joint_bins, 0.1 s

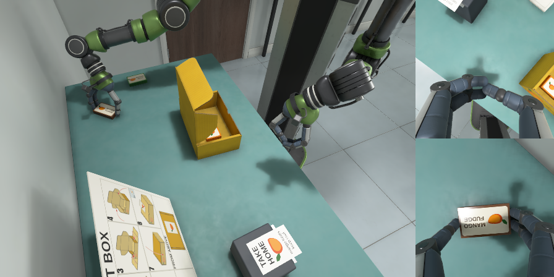R joints 41 37 45 34 -106 34, 566 -523 22, 25 5 -97, 22 -98 1, 85, tips 0 -52 146, 12 51 147, -12 50 147. L joints -2 -12 131 40 -96 97, 437 141 155, 34 0 -94, 0 -100 0, 0, tips 0 5 128, 12 -4 130, -12 -3 130. Torso joints 646. Base. Camera 920 190 714, -52 -34 -78, -57 82 2

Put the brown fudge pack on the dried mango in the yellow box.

129 124 142 132 124 135 142 128 128 128 128 128 128 128 128 128 128 128 128 128 128 128 0 128 128 128 128 128 128 128 128 128 128 128 128 128
